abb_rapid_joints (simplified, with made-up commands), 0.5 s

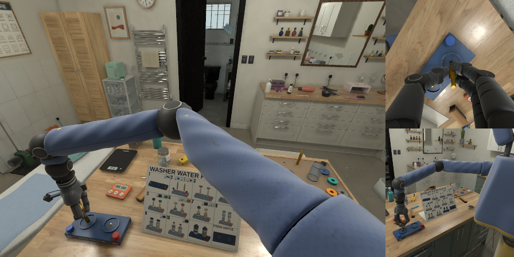R joints 89 -10 -101 73 -79 2 161, 711 315 106, 0 1 -100, 98 22 0, 1, tips 0 -12 176, 15 12 177, -15 11 177. Torso joints 819. Base. Camera 145 -23 799, 83 -22 -51, -25 -97 0
MoveAbsJ [88.8,-10.3,-101.1,73.1,-78.9,1.7,161.0], v10, fine, tool0;
g_MoveTo 0.7;
Set_thumb [0.0,-11.5,175.9];
Set_index [15.2,11.9,177.4];
Set_middle [-15.2,11.4,177.4];
Set_torso [819.4];
Set_base [0.0,0.0,0.0];

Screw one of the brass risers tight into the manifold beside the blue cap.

MoveAbsJ [92.5,-10.9,-107.0,74.4,-73.6,6.8,123.0], v50, fine, tool0;
g_MoveTo 18.5;
Set_thumb [0.0,-21.4,176.6];
Set_index [15.2,20.1,178.4];
Set_middle [-15.2,20.2,178.2];
Set_torso [821.6];
Set_base [0.0,-0.1,0.0];
